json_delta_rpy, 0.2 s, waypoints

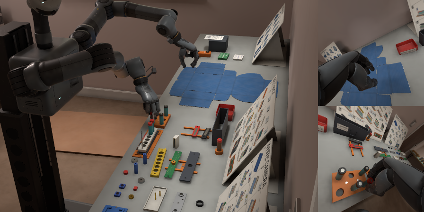R 436 155 901, 0 1 -100, 73 -68 0, 19, tips 16 29 123, 25 65 124, 6 65 124, -13 40 66. L 523 455 1023, 1 0 -100, -89 -46 -1, 24, tips 17 -27 124, 25 -67 125, 6 -67 124, -13 -40 67. Base. Camera 983 -1344 1789, -29 83 -47, 95 31 -3

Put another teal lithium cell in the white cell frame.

{"right": {"position": {"x": 0.0, "y": 0.0, "z": 0.1}, "grip": 0.12, "thumb": {"thumb_x": 0.0, "thumb_y": 2.7, "thumb_z": 0.0}, "index": {"index_x": 0.0, "index_y": -4.0, "index_z": 0.0}, "middle": {"middle_x": 0.0, "middle_y": -4.0, "middle_z": 0.0}, "ring": {"ring_x": -0.1, "ring_y": 0.0, "ring_z": 0.1}}, "left": {"position": {"x": 0.1, "y": -0.2, "z": -0.2}, "thumb": {"thumb_x": 0.1, "thumb_y": 0.2, "thumb_z": 0.0}, "index": {"index_x": -0.1, "index_y": 0.1, "index_z": 0.0}, "middle": {"middle_x": 0.0, "middle_y": -0.1, "middle_z": 0.0}, "ring": {"ring_x": 0.0, "ring_y": 0.0, "ring_z": 0.1}}, "base": {"forward": 0.2, "left": 0.0, "turn_left": 0.0}}
